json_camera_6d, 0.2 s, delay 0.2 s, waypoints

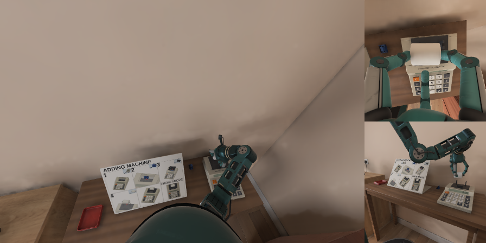R 229 223 758, 4 45 89, 91 36 -22, 53, tips 0 -39 153, 35 20 152, -22 13 149. Base. Head 3 45. Camera 858, 0 -71 -70
{"arm": {"position": [0.229, 0.223, 0.758], "rotation": [0.422, -0.816, 0.394, 0.906, 0.360, -0.223], "gripper": 0.053, "thumb": [0.000, -0.039, 0.153], "index": [0.035, 0.020, 0.152], "middle": [-0.022, 0.013, 0.149]}, "base": [0.000, 0.000, 0.000], "head": [0.044, 0.779]}

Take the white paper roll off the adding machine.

{"arm": {"position": [0.167, 0.254, 0.725], "rotation": [0.588, -0.777, 0.225, 0.792, 0.496, -0.356], "gripper": 0.038, "thumb": [0.000, -0.029, 0.150], "index": [0.022, 0.013, 0.149], "middle": [-0.024, 0.014, 0.150]}, "base": [0.000, 0.000, -0.001], "head": [0.044, 0.780]}
